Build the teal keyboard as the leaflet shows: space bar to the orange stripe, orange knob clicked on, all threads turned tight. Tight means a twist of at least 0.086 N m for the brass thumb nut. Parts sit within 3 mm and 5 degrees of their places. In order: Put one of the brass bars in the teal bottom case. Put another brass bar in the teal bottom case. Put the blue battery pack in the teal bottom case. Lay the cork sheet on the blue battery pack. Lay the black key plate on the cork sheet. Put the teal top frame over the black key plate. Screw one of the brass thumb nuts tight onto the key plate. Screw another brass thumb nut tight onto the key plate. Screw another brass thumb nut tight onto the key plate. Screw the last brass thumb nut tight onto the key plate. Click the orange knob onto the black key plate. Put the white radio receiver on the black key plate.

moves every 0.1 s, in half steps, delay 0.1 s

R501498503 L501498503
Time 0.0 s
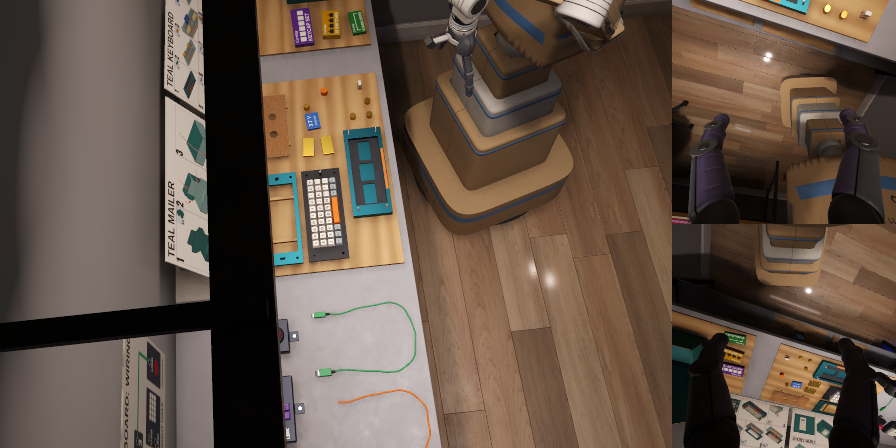C565 R551836568499600500538500408126t500426646i500574647e554764626 L557841507500600500462500592126t500575646i500426647e611766489

R502494504 L501494503
R502486504e492496494 L503486502e494494498
R502476504e487488491 L503474502e492484494
R503466502e487478491 L502464504e490474493
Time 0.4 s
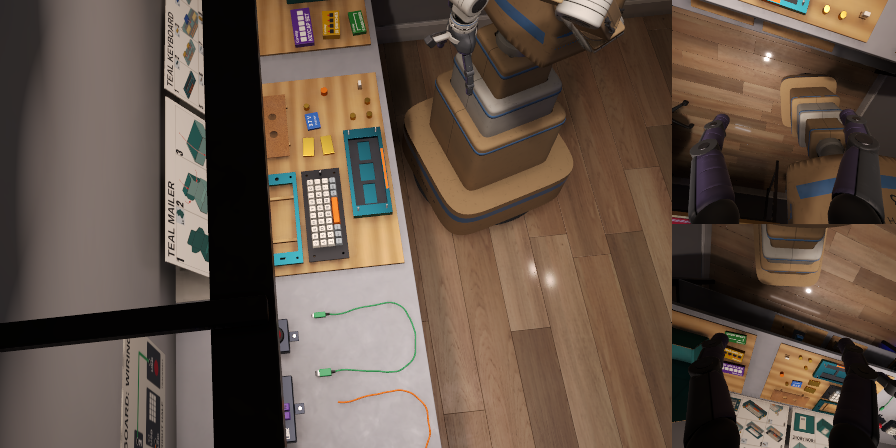C565 R551834568499600500538500408126t500426646i500574647e553763626 L558839507500600500462500592126t500575646i500426647e611765488

R502458501e492470490 L502458504e491468496
R501450503e498464492 L501448503e493462500
R502446504e501462491 L502444501e494460505
R502450504e500464493 L502450504e493462503
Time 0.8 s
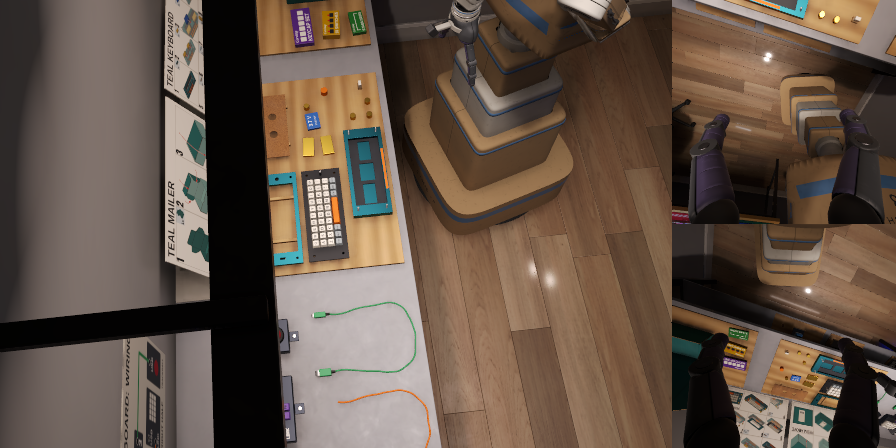C565 R551824568499600500538500408126t500426646i500574647e552757624 L557829507500600500462500592126t500575646i500426647e610758488

R502456504e497466493 L502456504e493466500
R501456503e497466493 L501456503e493464500
R501460503e496466495 L501460503e493464500
R502458504e498464496 L502458504e493464500
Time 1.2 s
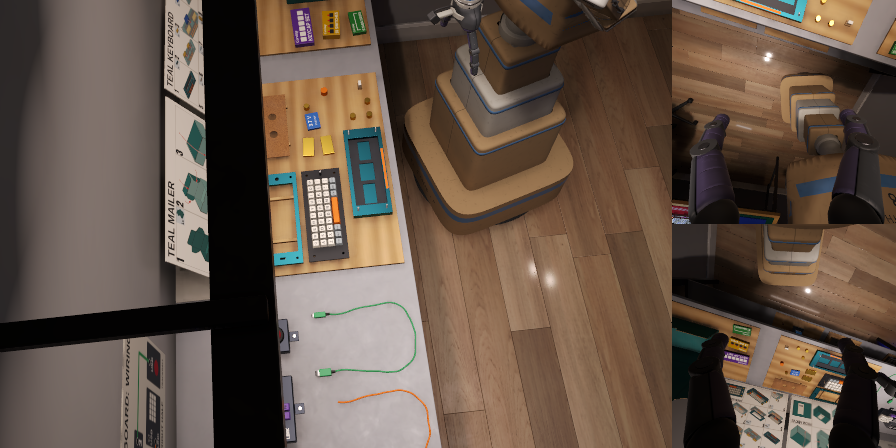C565 R551815568499600500538500408126t500426646i500574647e552749623 L557819507500600500462500592126t500575646i500426647e609750488

R502456504e499462497 L502454504e494464501
R503460502e499462497 L502458504e494464498
R502458504e499460497 L501458503e494464498
R501458503e501460498 L502458501e493464500
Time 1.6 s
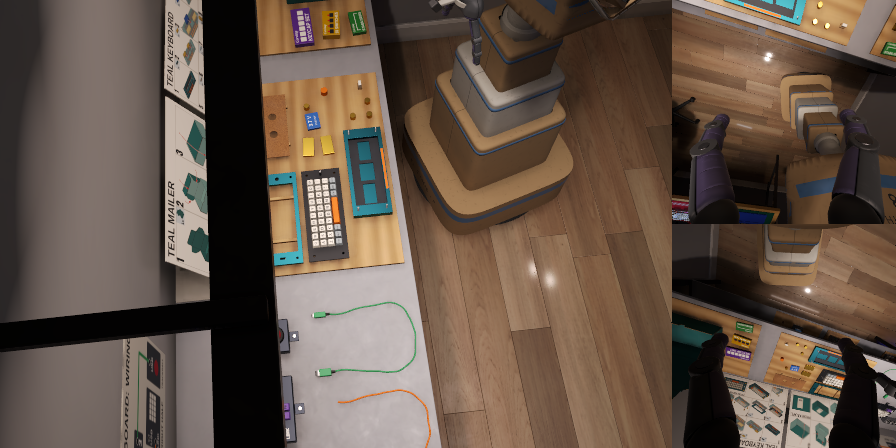C565 R551806568499600500538500408126t500426646i500574647e552740623 L557810507500600500462500592126t500575646i500426647e609741487

R501458503e501460498 L501456503e493464500
R502456504e501460498 L502456504e493464500
R502458504e498460499 L502458504e494464498
R502456504e499460497 L502456504e496462499
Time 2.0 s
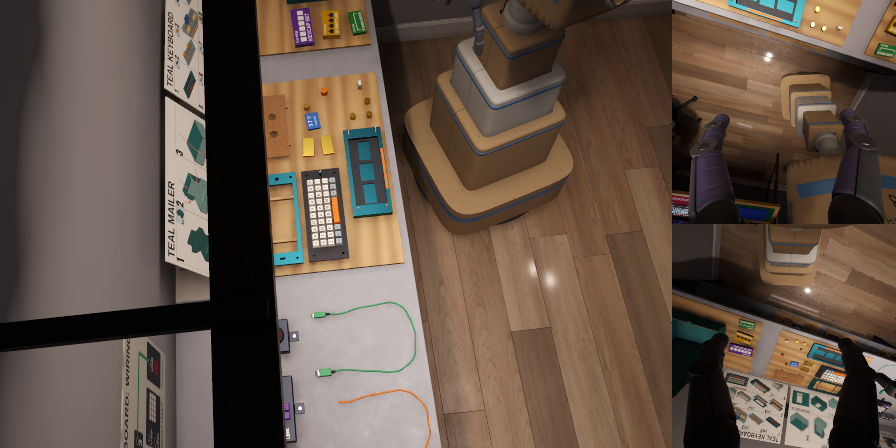C565 R551797568499600500538501408126t500426646i500574647e552731623 L557801507500600500462500592126t500575646i500426647e608733487

R501458503e499460497 L502456504e494462501
R501458503e499460497 L502458504e496460502
R502462504e496462499 L501462503e496462499
R502470504e491468499 L501470503e495468497
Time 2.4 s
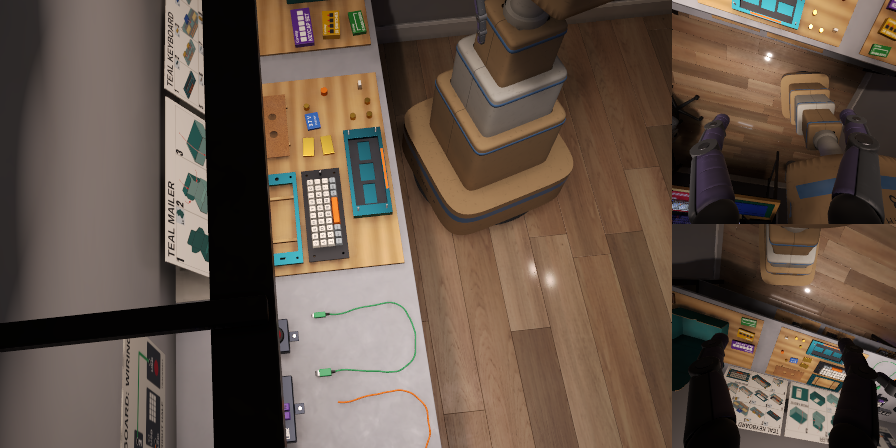C565 R551788568499600500538501408126t500426646i500574647e552722623 L557793507500600500462500592126t500575646i500426647e608725486

R502482504e494480498 L502480504e495480497
L503492502
hold
hold
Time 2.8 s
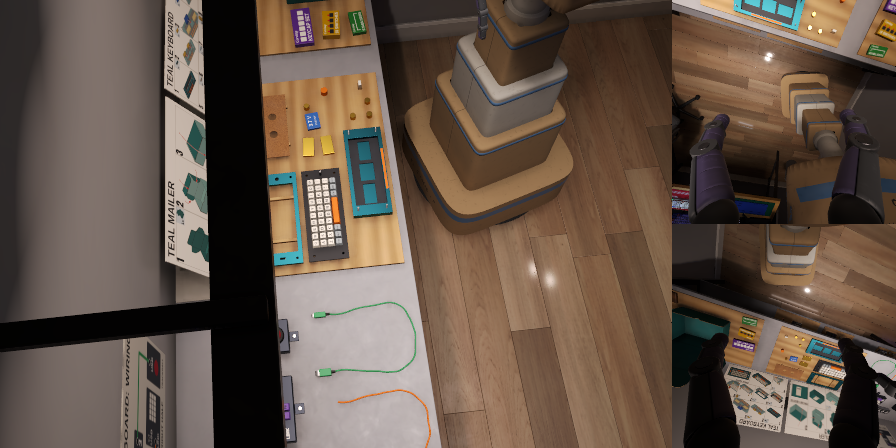C565 R551785568499600500538501408126t500426646i500574647e551717623 L557790507500600500462500592126t500575646i500426647e607720486

hold
hold
hold
B503504501
B507509502
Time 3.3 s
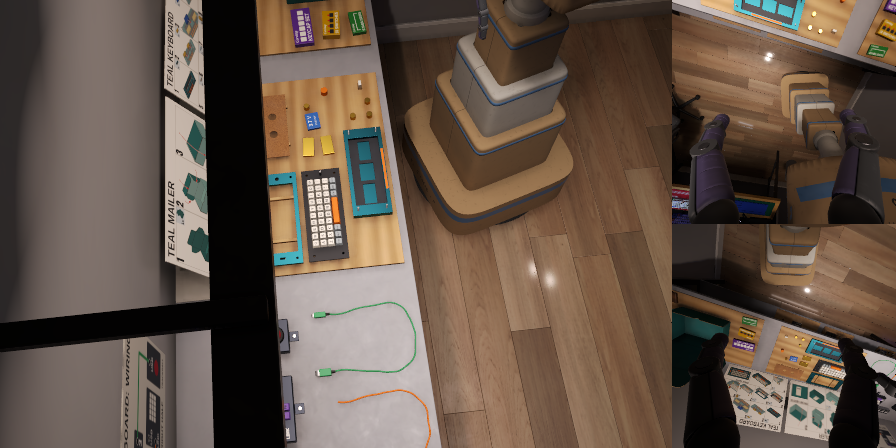C565 R551785568499600500538500408126t500426646i500574647e551717623 L557790507500600500462500592126t500575646i500426647e607720486

B511514503
R501498496 B515520504
B519525505
B523530507
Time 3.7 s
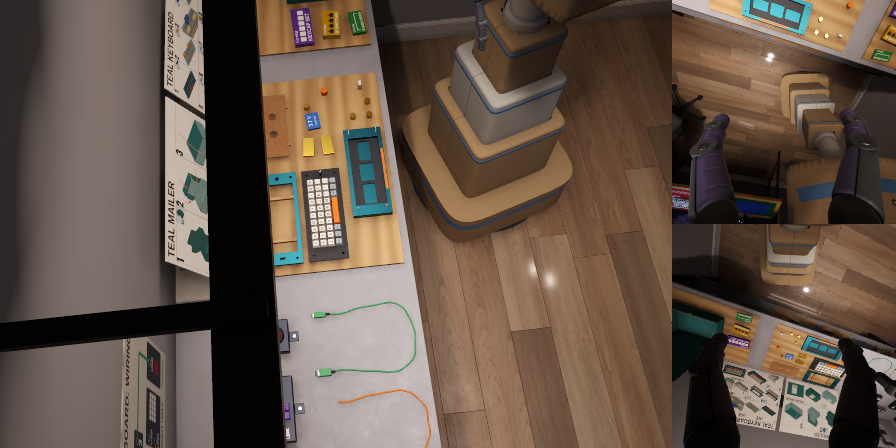C565 R548785559499600500539500408126t500426646i500574647e548717615 L556790498500600500461500592126t500575646i500426647e606720478

B526535508
B529540509
B533544509
B535547510
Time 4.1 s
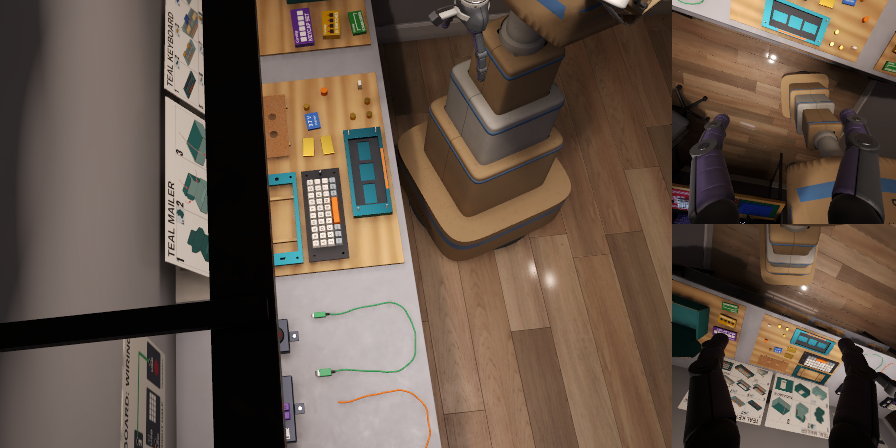C565 R545785538499600500541500409126t500426646i500574647e544717595 L553790477500600500459500591126t500575646i500426647e604720460

B537550511
B539552512
B541554512
B543557512
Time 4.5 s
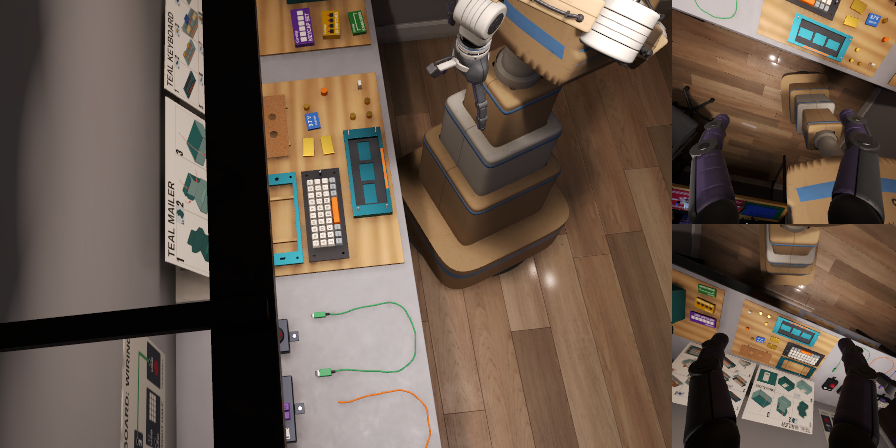C565 R540785508499600500545500410126t500426646i500574647e537717567 L550790448500600500455500590126t500575646i500426647e602720433

B544559513
B543558513
B543558513
B543557512
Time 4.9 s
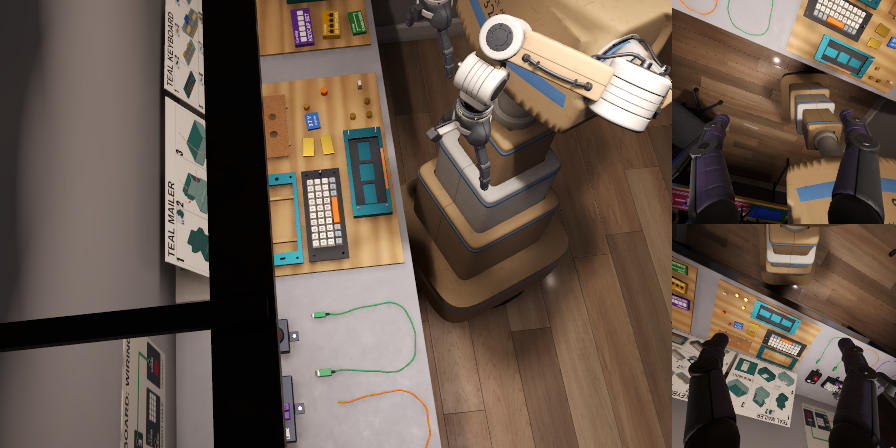C565 R535785474499600500548501412126t500426646i500574647e530717533 L548790414500600500452500588126t500575646i500426647e601720403

B542556512
B540554512
B538551511
B537549510
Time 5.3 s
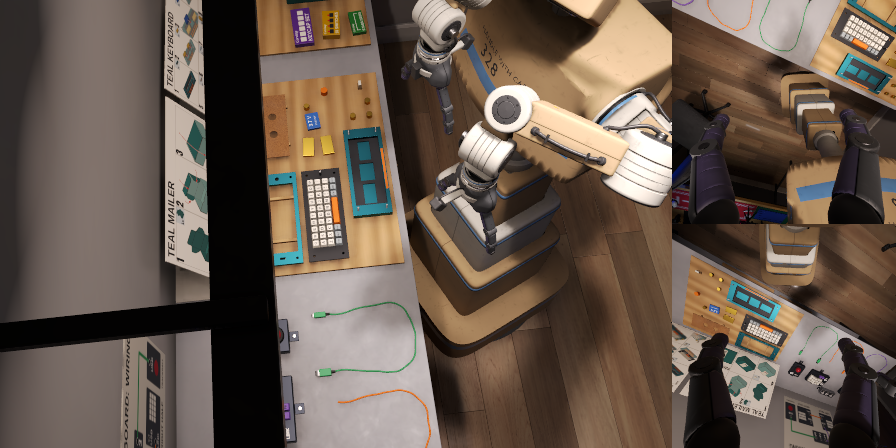C565 R533785442499600500551501414126t500426646i500574647e525717500 L548790382500600500449500586126t500575646i500426647e600720372

B534546510
B532543510
B528537508
B526534507
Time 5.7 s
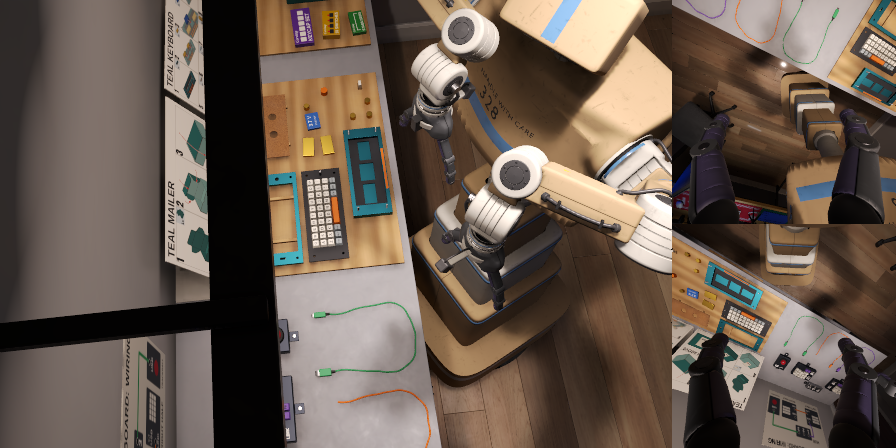C565 R531785416499600500554501416126t500426646i500574647e522717473 L548790357500600500446500584126t500575646i500426647e601720348

B522529506
B518523505
B513518504
B509513503
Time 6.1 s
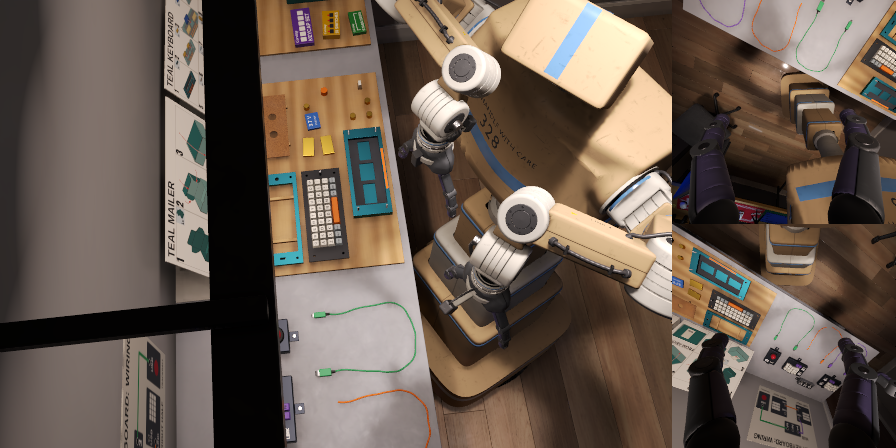C565 R530785400499600500555501417126t500426646i500574647e520717456 L548790341500600500445500583126t500575646i500426647e601720332

B505507502
hold
hold
hold
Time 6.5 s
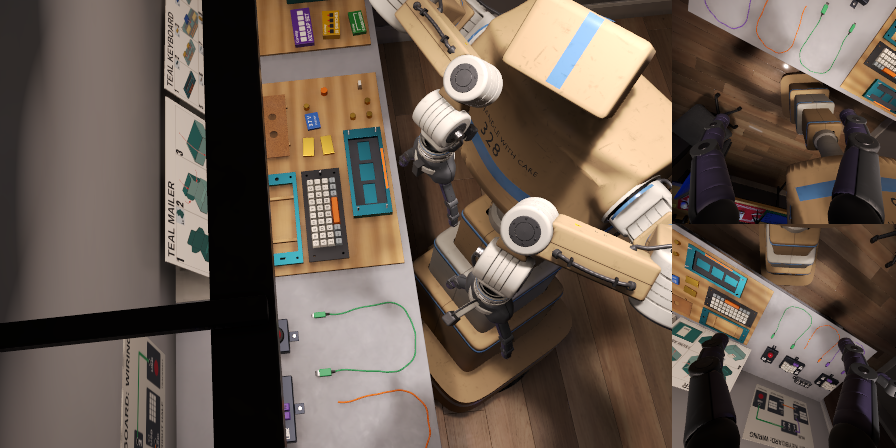C565 R531785397499600500555500417126t500426646i500574647e519717451 L549790339500600500445500583126t500575646i500426647e602720327

hold
hold
hold
hold
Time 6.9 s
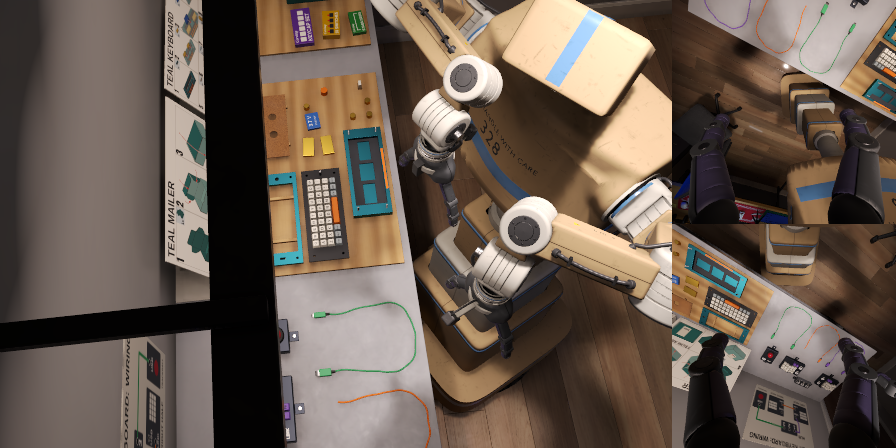C565 R531785397499600500556501417126t500426646i500574647e520717451 L549790338500600500445500583126t500575646i500426647e602720327

hold
R499498504
R492500504498496499500
R479502505497492498500
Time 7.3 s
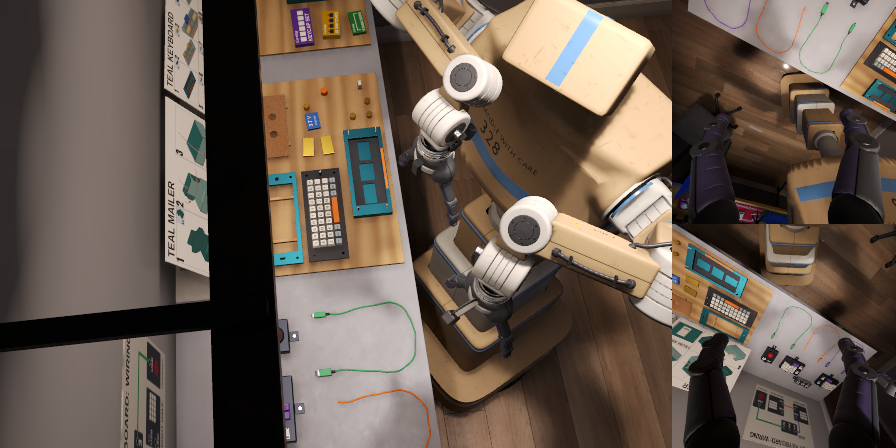C565 R530785397499600500556500417126t500426646i500574647e520717451 L549790339500600500445500583126t500575646i500426647e602720327

R461504507492486497500
R443508512491482496500e446520526
R427516518489476495500e431530533
R414526523486472495500e423538544
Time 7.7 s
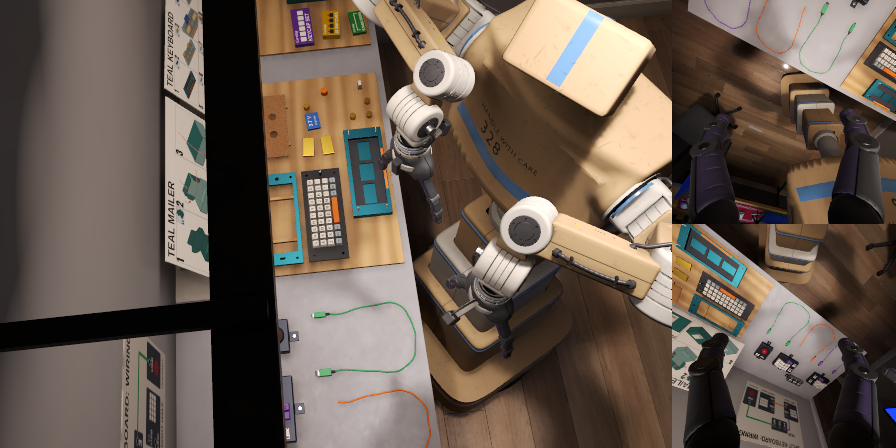C565 R520787398503600495565494424126t500426646i500574647e512719455 L549790339500600500445500583126t500575646i500426647e602720327

R402538533485470497500e420548557
R395554544484468501500e418558567
R390570558483466503500e419570580
R393584575487466505500e429580589
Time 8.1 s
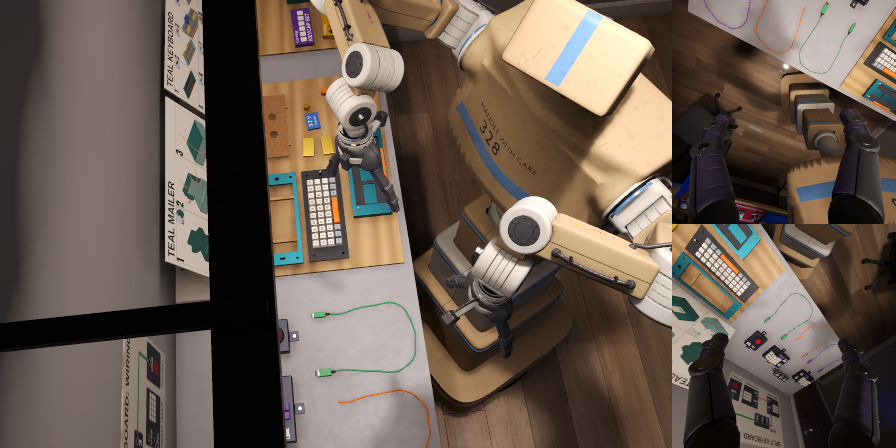C565 R498797405507599484581485443126t500426646i500574647e494730468 L549790339500600500445500583126t500575646i500426647e602720327

R398600592490466508500e440590597
R408612609492466509500e455596608
R425618623495468511500e475592611
R446618635500468514500e494588612
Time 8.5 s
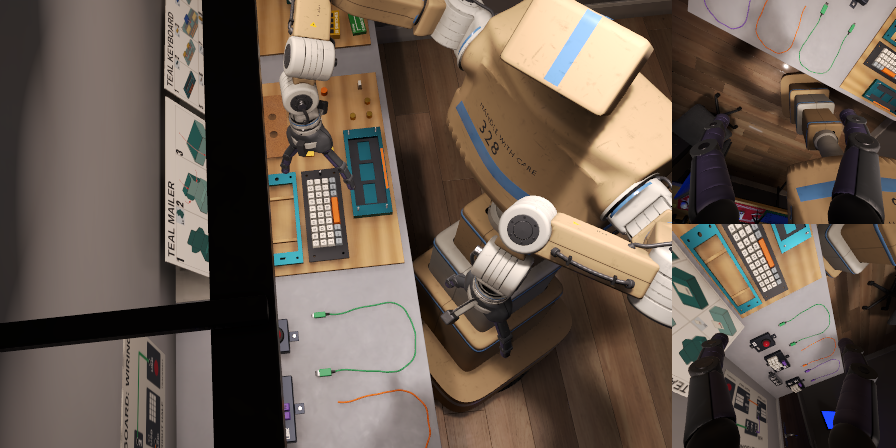C565 R476820426508597479593485467126t500426646i500574647e481749491 L548790339500600500445500583126t500575646i500426647e602720327

R465620646504468515500e510584613
R486610648508470513500e525570605
R502598649512472511500e537556598
R515584644515472510500e543546585
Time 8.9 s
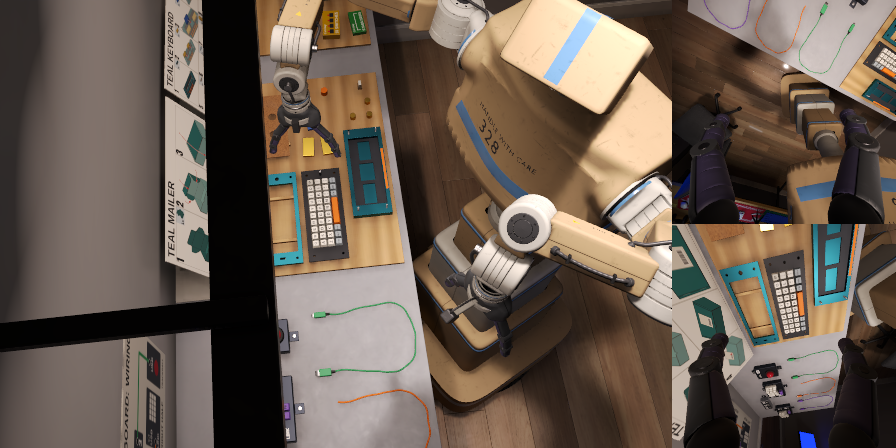C565 R469846458503599483599495489126t500426646i500574647e483767516 L548790339500600500445500583126t500575646i500426647e602720327

R526568632514474507500
R532552616515478506500
R533538598514482505500
R531526579513484502500
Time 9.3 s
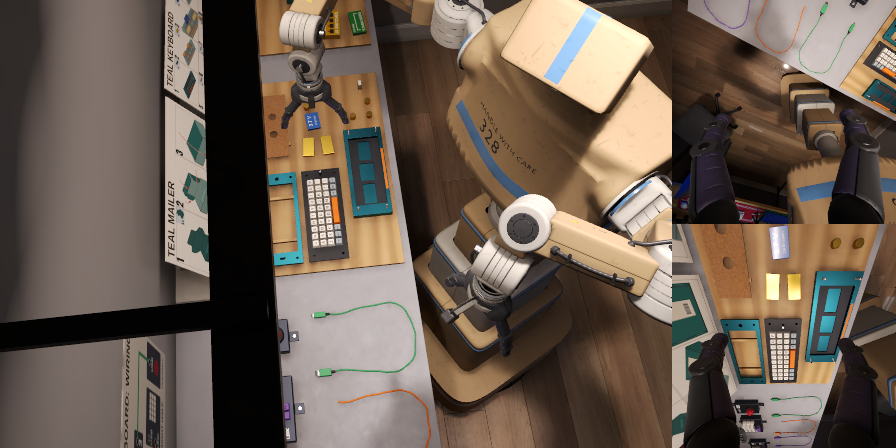C565 R474861486501600494600500507126t500426646i500574647e494774534 L549790339500600500445500583126t500575646i500426647e602720327

R524518557509488501500
R515508535506494502500
R507500515
hold
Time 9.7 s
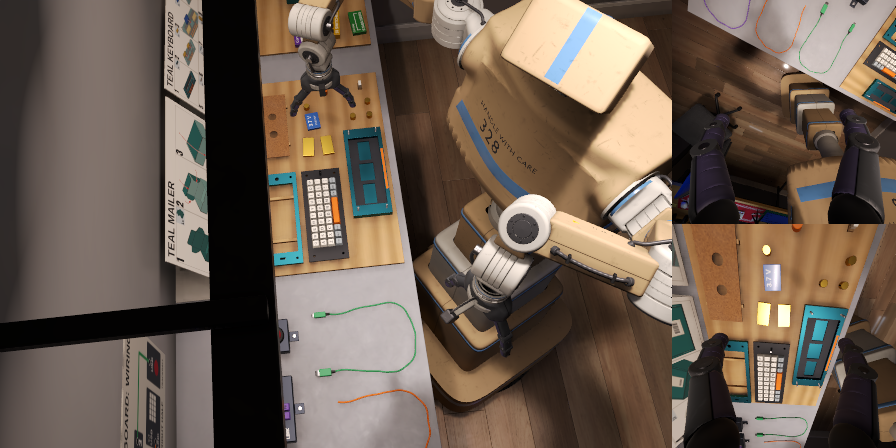C565 R478865497500600500599500515126t500426646i500574647e501776541 L549790339500600500445500583126t500575646i500426647e602720327

R504498498501500498500
hold
R503496499500500500500
hold
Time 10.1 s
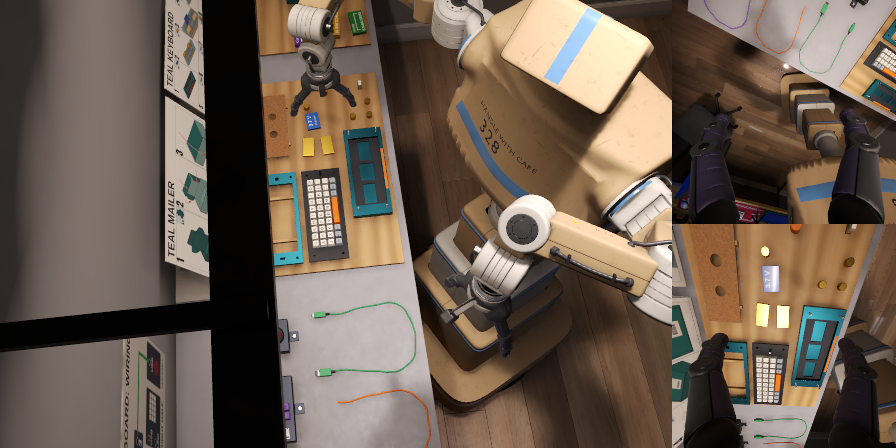C565 R478865497500600500599500515126t500426646i500574647e501776540 L548790339500600500445500583126t500575646i500426647e602720327

hold
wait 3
R506494499
hold
hold
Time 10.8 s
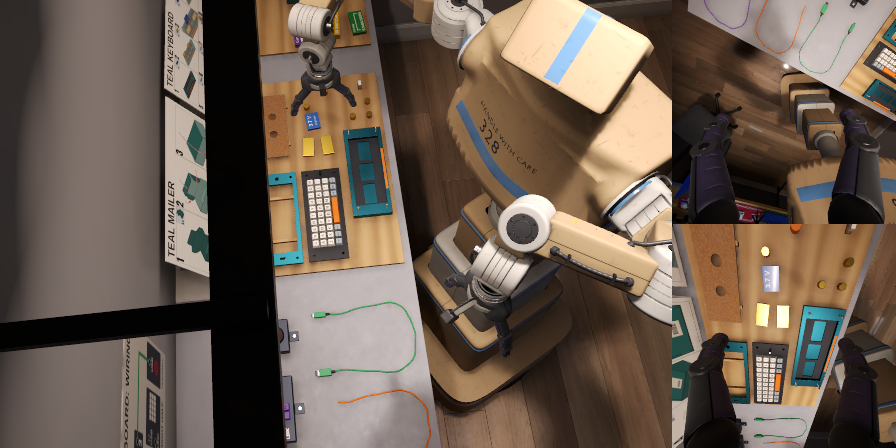C565 R479864497500600500599500515126t500426646i500574647e501776541 L548790339500600500445500583126t500575646i500426647e602720327

R504496498
hold
Rt500502500i500498500
R501512498t500512500i500488500
R502532497
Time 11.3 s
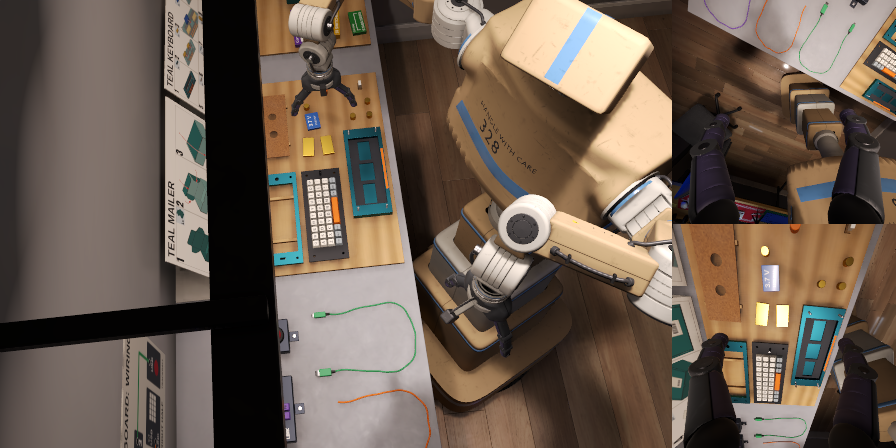C565 R479864497500600500599500515126t500426646i500573647e501776541 L548790339500600500445500583126t500575646i500426647e602720327

R503544495500498500500t500511500i500489500
R505554493t500507499i500490499
R503558492499498502500t500506500i500489500
R503558492t500505500i500489500
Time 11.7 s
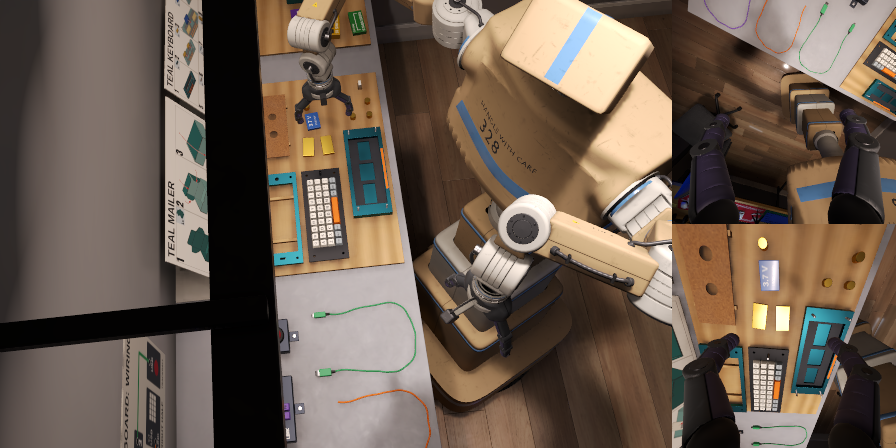C565 R479874496501600500599499515103t500440646i500559647e498778538 L548790339500600500445500583126t500575646i500426647e602720327

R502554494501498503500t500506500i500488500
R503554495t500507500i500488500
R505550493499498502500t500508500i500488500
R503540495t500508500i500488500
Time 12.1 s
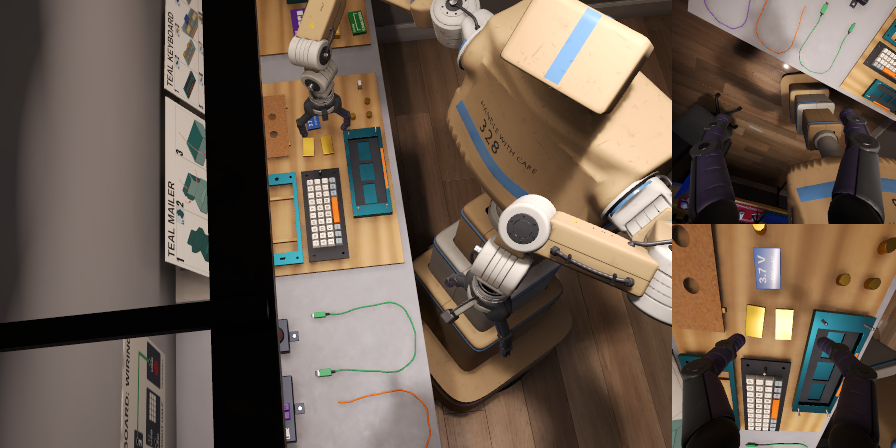C565 R479887494500600501599500517082t500447646i500545647e494782533 L548790339500600500445500583126t500575646i500426647e602720327

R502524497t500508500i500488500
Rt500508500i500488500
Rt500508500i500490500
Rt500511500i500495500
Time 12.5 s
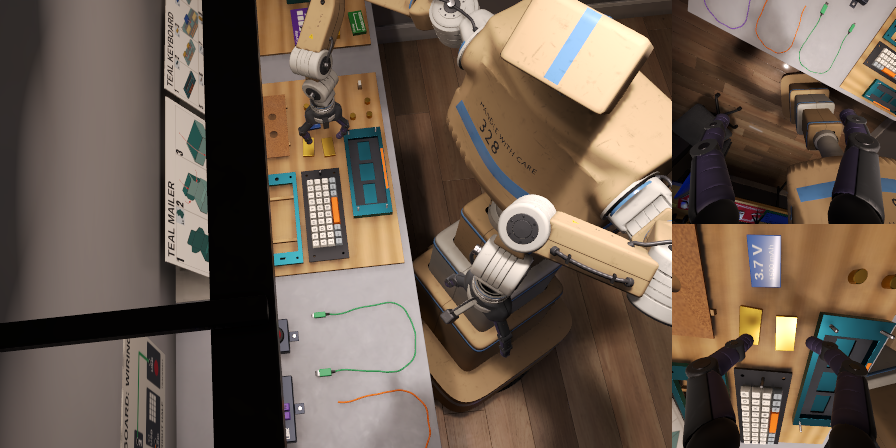C565 R479894494500600500598500517059t500457646i500532647e493785530 L548790339500600500445500583126t500575646i500426647e602720327

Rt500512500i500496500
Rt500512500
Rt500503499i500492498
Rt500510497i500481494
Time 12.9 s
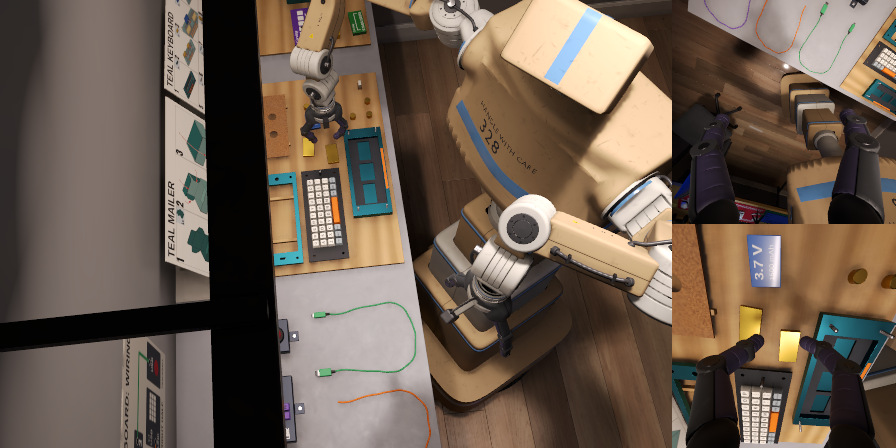C565 R479894494500600500598500517039t500470646i500526647e493785530 L548790339500600500445500583126t500575646i500426647e602720327

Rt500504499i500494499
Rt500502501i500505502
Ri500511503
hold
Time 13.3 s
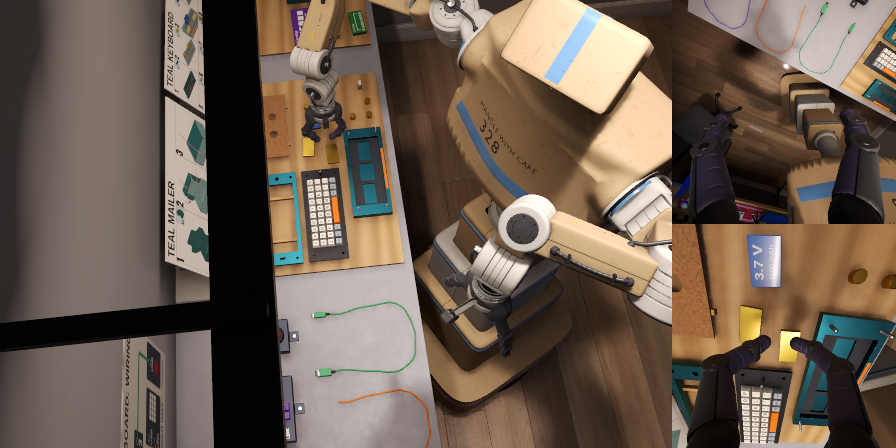C565 R479894494500600500598500517027t500475646i500519646e493785530 L548790339500600500445500583126t500575646i500426647e602720327

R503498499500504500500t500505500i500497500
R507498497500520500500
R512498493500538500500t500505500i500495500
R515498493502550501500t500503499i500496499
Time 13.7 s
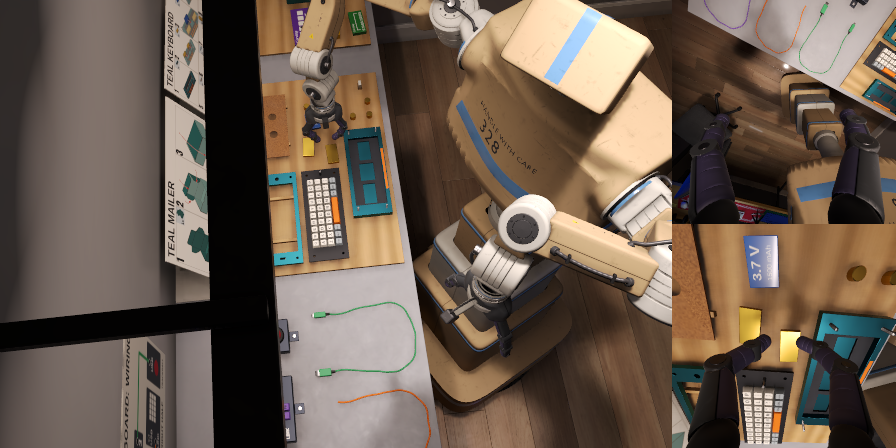C565 R479894493500600500599500511026t500478646i500521646e493785530 L548790339500600500445500583126t500575646i500426647e602720327

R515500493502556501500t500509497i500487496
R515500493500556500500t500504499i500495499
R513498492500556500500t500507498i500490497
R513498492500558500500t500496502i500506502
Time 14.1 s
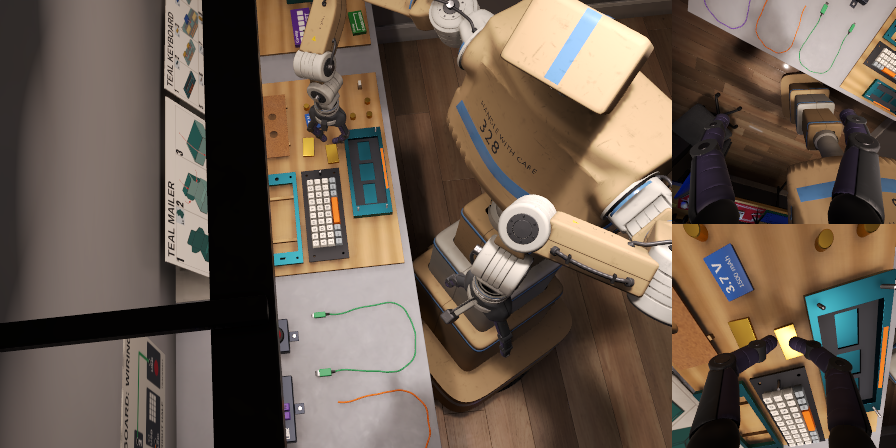C565 R481894492500600500596500471010t500485644i500512644e493786530 L548790339500600500445500583126t500575646i500426647e602720327

R516500491500556500500
R516500491500556500500
R515498493502558501500
R515498493502558501500i500502501
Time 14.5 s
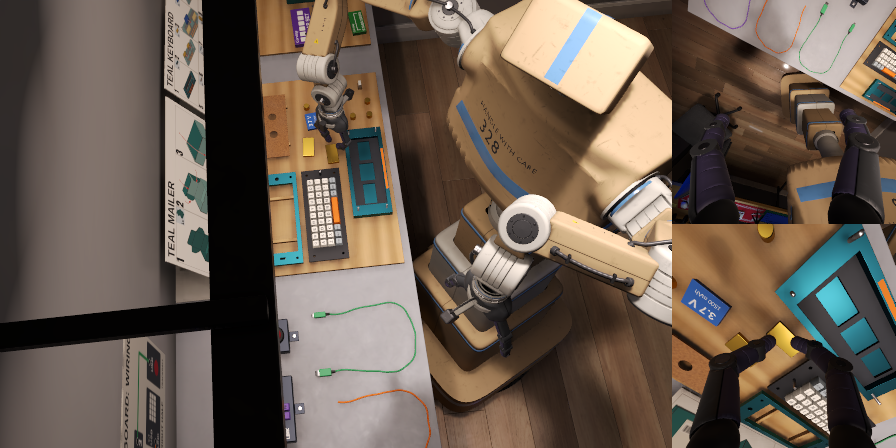C565 R484895490500600500575500434018t500482646i500516646e493788530 L548790339500600500445500583126t500575646i500426647e602720327

R513500492499556502500e494500491
R513500492500556500500e495500494
R513498492500554500500e497506493
R513498495500548500500
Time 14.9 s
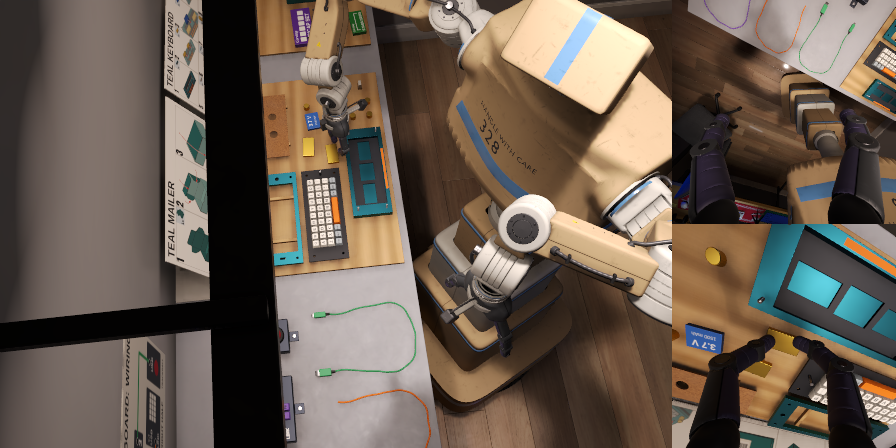C565 R486895488500600500540500408020t500481646i500518647e492788529 L548790339500600500445500583126t500575646i500426647e602720327

R511498495500538500500
R507498497500520500500
hold
hold
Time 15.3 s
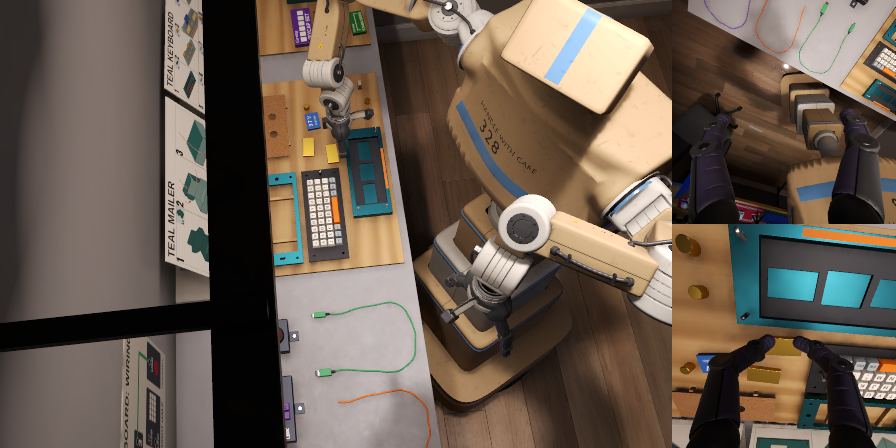C565 R488895488500600500513500401020t500481646i500518647e492789529 L548790339500600500445500583126t500575646i500426647e602720327

hold
R503500499
R503504499
R503508499
R502508501
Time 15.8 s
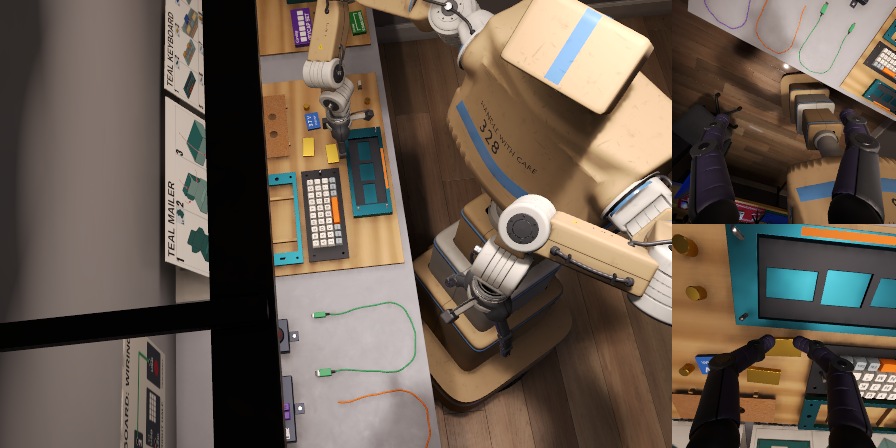C565 R488896487500600500513500401020t500481646i500518647e492789528 L548790339500600500445500583126t500575646i500426647e602720327

R502508501
R503508499
R503508499
R503508499
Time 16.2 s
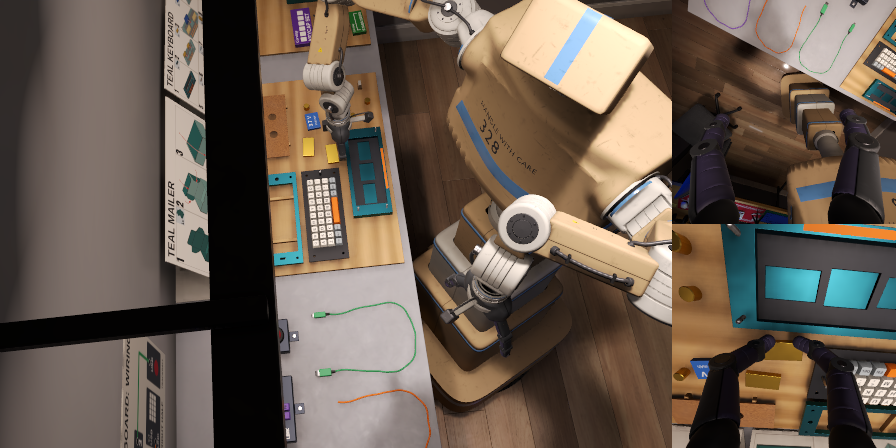C565 R488899488501600500513500401020t500481646i500518647e492791528 L548790339500600500445500583126t500575646i500426647e602720327

R503506499
R503506499
R503504499
hold
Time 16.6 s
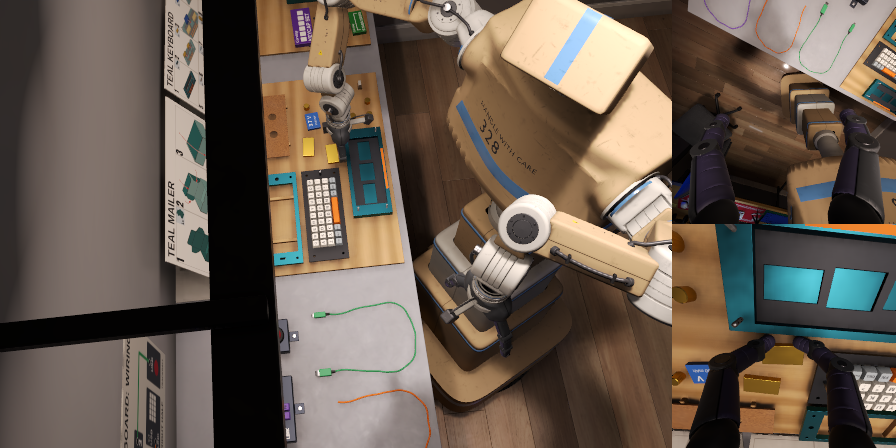C565 R488901487501600500513500401020t500481646i500518647e492792527 L548790339500600500445500583126t500575646i500426647e602720327

R502498501
hold
hold
hold
R494496498
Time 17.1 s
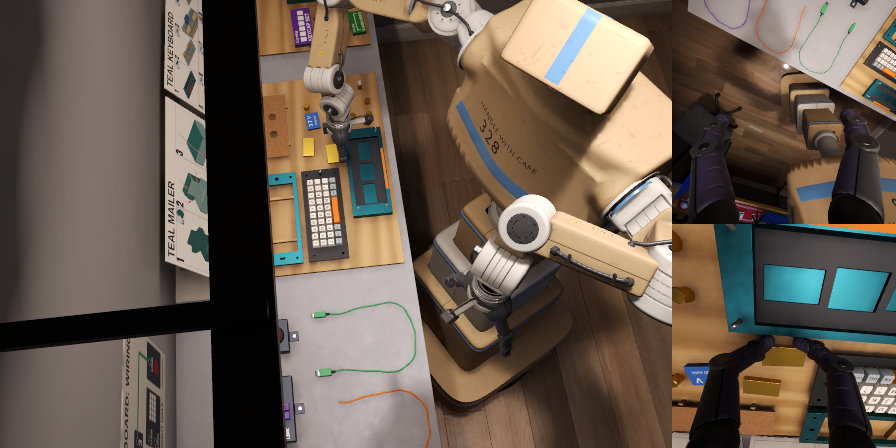C565 R488901488501600500513500401020t500481646i500518647e492792527 L548790339500600500445500583126t500575646i500426647e602720327

R485496497
R486490495
R492482497
R498468499
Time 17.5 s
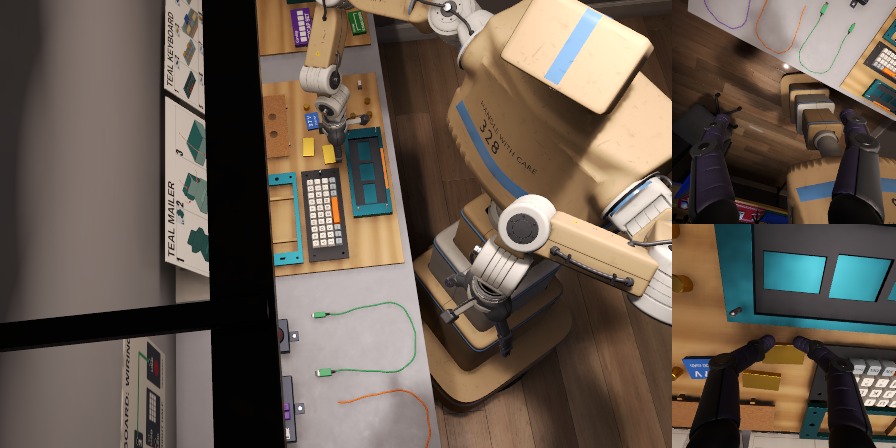C565 R485900487500600500513500401020t500481646i500518647e491792526 L548790339500600500445500583126t500575646i500426647e602720327

R503458499502496501500
R499456497500472500500
R496464499500446500500
R494478498500428500500
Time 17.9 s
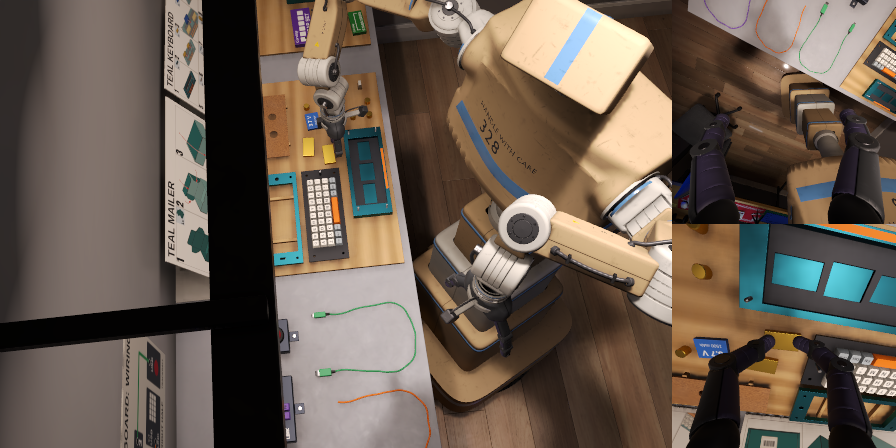C565 R484892487500600500528500404020t500481646i500518647e492788528 L549790339500600500445500583126t500575646i500426647e602720327

R494492498500418500500
R494498498500412500500e492496490
R494498498500410500500
R492496497500410500500
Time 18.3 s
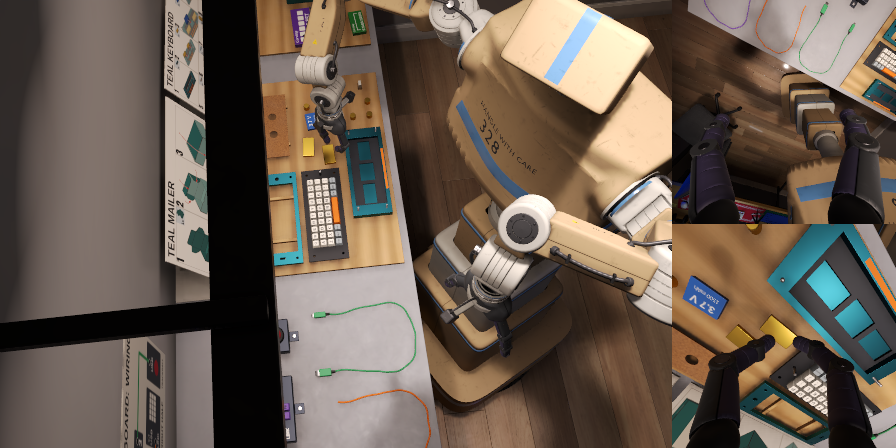C565 R483891487500600500579500438020t500481646i500518647e491787528 L548790339500600500445500583126t500575646i500426647e602720327

R492496497500412500500
R494496498500418500500
R496500499500426500500
R498514499500450500500
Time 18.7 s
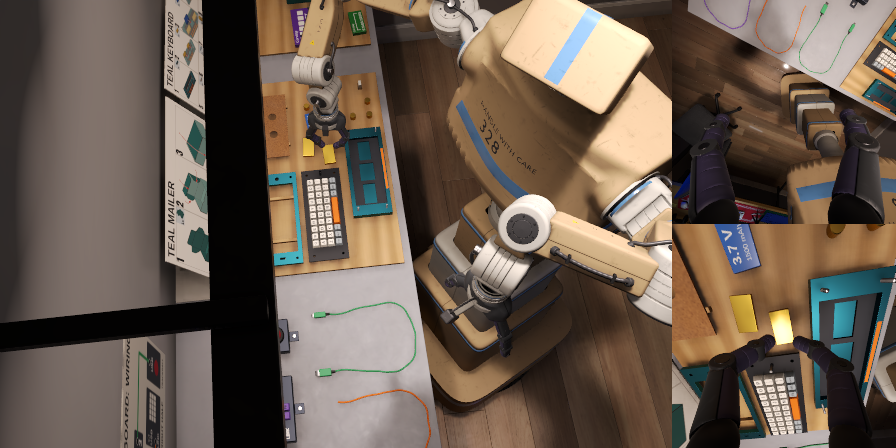C565 R481891487500600500600500498020t500481646i500518647e491786527 L548790339500600500445500583126t500575646i500426647e602720327

R500526500500480500500
R502518501
hold
hold
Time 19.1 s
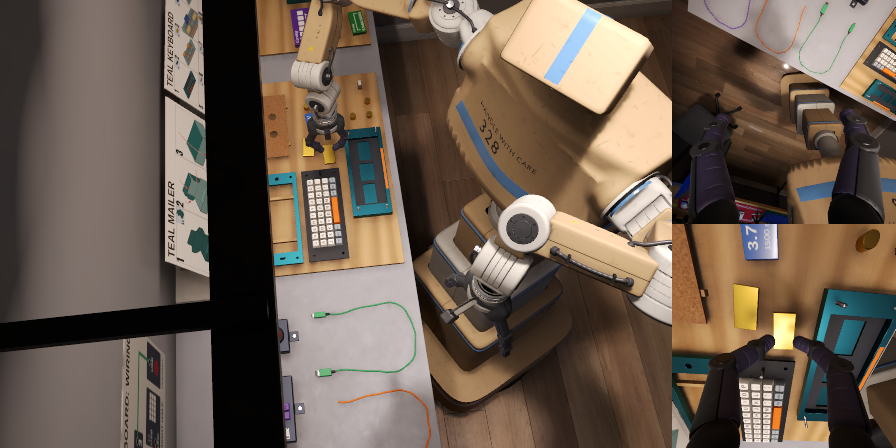C565 R480895486500600500599500514020t500481646i500518647e490788526 L548790339500600500445500583126t500575646i500426647e602720327

hold
R503496499500500500500
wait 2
R503500499t500493500i500507500
R503504499
R503508499
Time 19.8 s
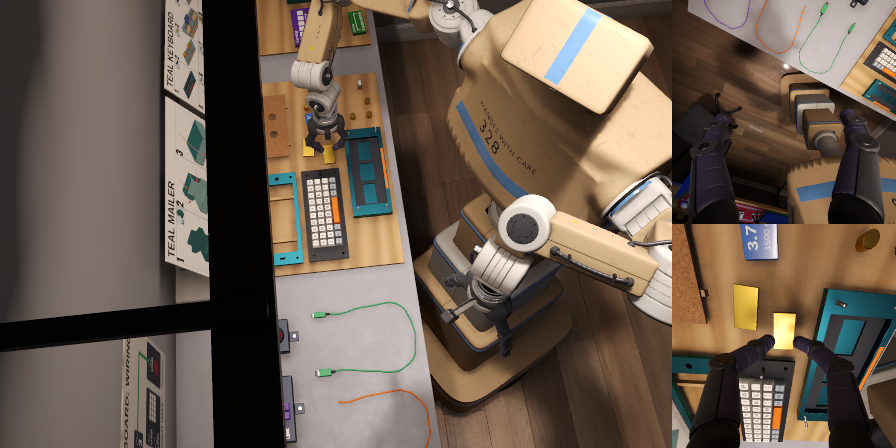C565 R480896486500600500599500514026t500478646i500521647e490789525 L548790339500600500445500583126t500575646i500426647e602720327

R504508498
R504508498
R503508499
R503508499e493502488
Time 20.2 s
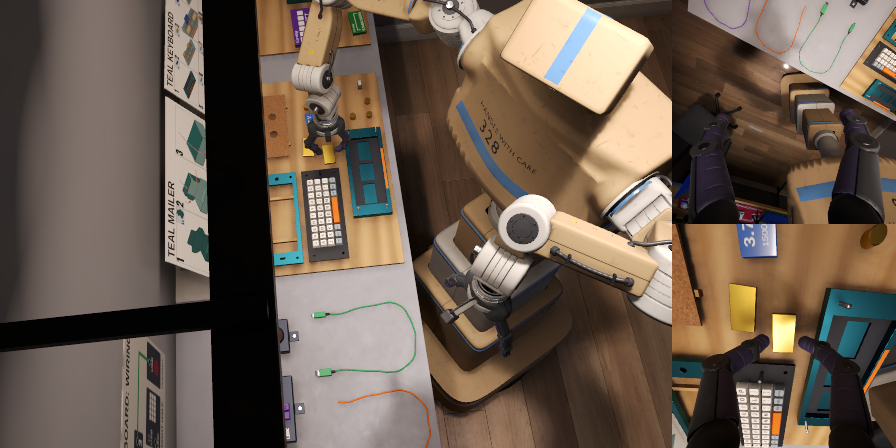C565 R480898486500600500599500513034t500475646i500525647e490790525 L548790339500600500445500583126t500575646i500426647e602720327

R503508499
R502506501
R503508499
R503508499
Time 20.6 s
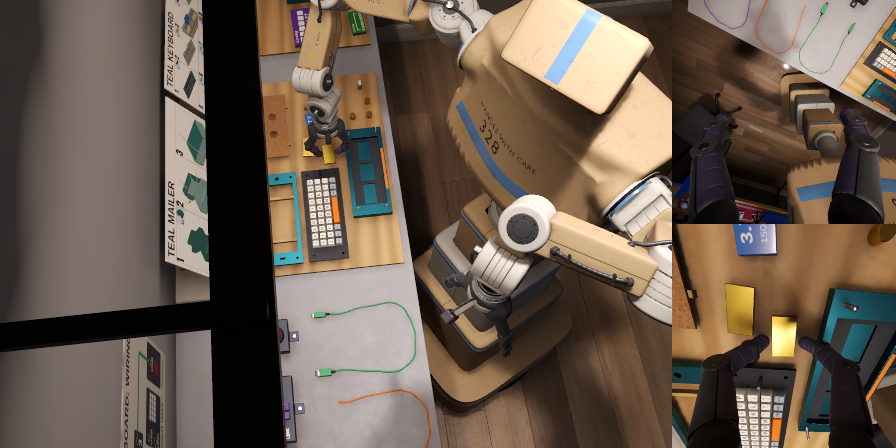C565 R480900486500600500599500513034t500475646i500525647e489790523 L548790339500600500445500583126t500575646i500426647e602720327

R503506499
R503504499
R503496499
hold
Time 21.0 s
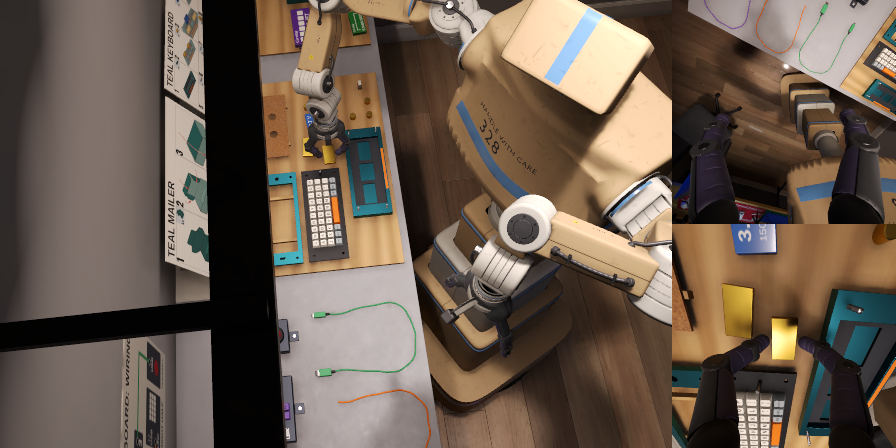C565 R480902486500600500599500514034t500475646i500525647e489791523 L549790339500600500445500583126t500575646i500426647e602720327

hold
hold
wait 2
Rt500505500i500495500
hold
